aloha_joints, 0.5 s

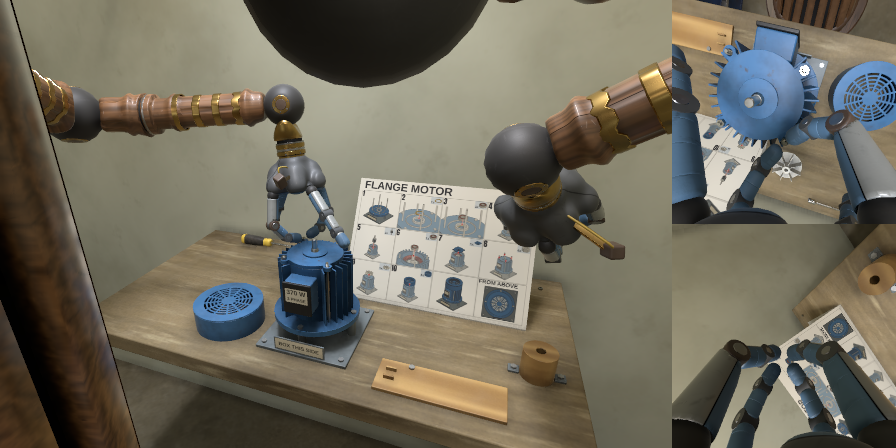R joints 73 104 -130 146 4 -75 11, 579 -412 289, 78 -26 -57, 12 95 -27, 19, tips 0 -19 179, 19 0 178, 0 19 178, -20 0 178. L joints 40 71 -94 109 80 -86 39, 582 57 192, -12 -16 -98, -86 51 2, 14, tips 0 17 163, 145 0 159, 0 -17 163, -146 0 158. Torso joints 417. Base. Camera -138 -316 569, 85 35 -39, 37 -93 -2
[0.694, 1.231, -1.637, 1.907, 1.393, -1.506, 0.677, 0.07, 0.000, 0.017, 0.163, 0.145, 0.000, 0.159, 0.000, -0.017, 0.163, -0.146, 0.000, 0.158, 1.275, 1.807, -2.273, 2.544, 0.078, -1.314, 0.192, 0.10, 0.000, -0.019, 0.179, 0.019, 0.000, 0.178, 0.000, 0.019, 0.178, -0.020, 0.000, 0.178, 0.417, 0.000, 0.000, 0.000]

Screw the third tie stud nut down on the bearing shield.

[0.687, 1.173, -1.605, 1.966, 1.248, -1.593, 1.619, 0.07, 0.000, 0.016, 0.163, 0.147, 0.000, 0.158, 0.000, -0.017, 0.163, -0.145, 0.000, 0.158, 1.275, 1.809, -2.271, 2.544, 0.081, -1.313, 0.192, 0.10, 0.000, -0.019, 0.179, 0.019, 0.000, 0.178, 0.000, 0.019, 0.178, -0.020, 0.000, 0.178, 0.416, 0.000, 0.000, 0.000]
